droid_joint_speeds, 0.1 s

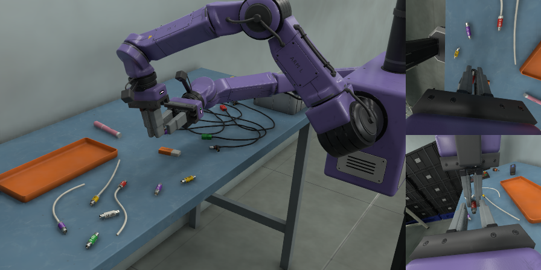R joints 75 -2 97 58 139 43 -85, 532 267 126, -8 98 -16, 99 6 -11, 29. L joints 142 4 -8 80 33 -90 -71, 531 302 124, -21 -12 -97, 97 6 -22, 11. Torso joints 632. Camera -209 1218 660, 50 -76 -42, -82 -57 5

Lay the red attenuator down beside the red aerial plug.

[0.09, 0.51, 0.03, 0.52, -0.03, 0.04, 0.16, 0.69, -0.12, 0.04, -0.14, 0.09, -0.18, 0.67, -0.21, 0.99, 0.000]
